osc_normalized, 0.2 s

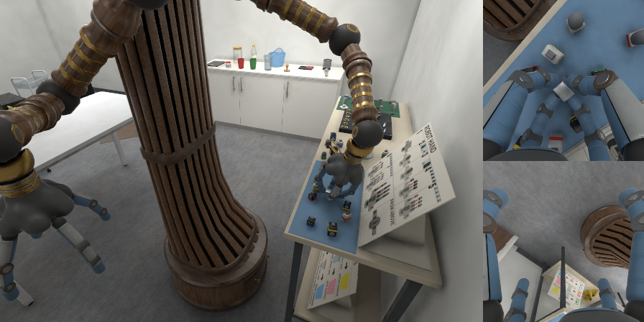R 50 -640 980, 0 0 -100, 0 100 0, 195, tips 0 -110 179, 109 0 179, 0 109 179, -109 0 179. L 555 -12 816, -24 11 -96, -1 99 12, 19, tips 0 18 178, 21 0 178, 0 -20 178, -20 0 178. Base. Camera 581 -784 1448, -37 74 -56, 90 43 -3

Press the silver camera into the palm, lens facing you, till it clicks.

[0.000, 0.000, 0.000, 0.000, 0.000, 0.000, -1.00, 0.000, 0.000, 0.000, 0.000, 0.000, 0.000, 0.000, 0.000, 0.000, 0.000, 0.000, 0.000, 0.034, 0.110, 0.131, -0.024, -0.017, -0.158, 0.96, 0.000, 0.043, 0.036, 0.058, 0.001, 0.052, -0.001, -0.057, 0.053, -0.053, -0.003, 0.053, 0.000, 0.000, 0.000]
